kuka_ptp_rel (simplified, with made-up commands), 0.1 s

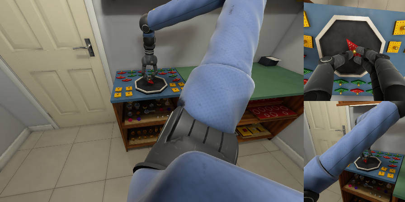R joints 13 124 -28 109 -65 27 68, 454 -779 861, 1 0 -100, 81 58 1, 3, tips 0 -15 177, 15 14 178, -15 9 177. Torso joints 444. Base. Head -64 39. Camera 90 -85 1270, 34 -69 -63, -90 -44 0

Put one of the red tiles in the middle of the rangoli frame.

PTP_REL {A1 1.19, A2 -0.13, A3 -1.33, A4 0.18, A5 -0.16, A6 -0.15, A7 2.19}
GRIP(0.0)
